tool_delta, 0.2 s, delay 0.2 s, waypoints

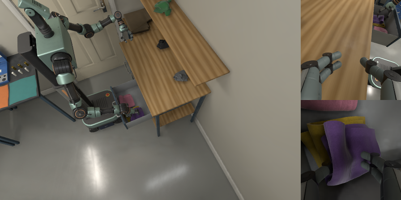R -238 1470 576, 25 96 15, 90 -29 33, 46, tips 0 -34 145, 12 29 147, -12 29 147. L -291 1238 1265, 34 68 -65, -82 -12 -56, 39, tips 0 28 145, 12 -28 146, -12 -27 147. Base. Camera 2148, -6 90 44, 100 6 0

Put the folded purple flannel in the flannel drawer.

R501496499503500500505t500500500i500505500m500505500 L499500500500500500500t500500500i500499500m500500500 B500500500
